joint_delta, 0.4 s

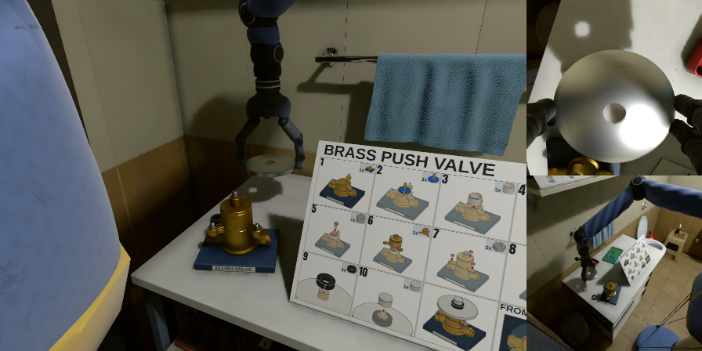R joints 96 8 -125 78 -58 13 -125, 841 25 939, -2 0 -100, 29 -96 0, 127, tips 0 -76 177, 15 74 179, -15 74 179. Torso joints 872. Camera 70 -281 1276, 84 36 -42, 37 -93 -4

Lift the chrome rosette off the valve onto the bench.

R422471496379517483560485t500514502i500489501m500489501
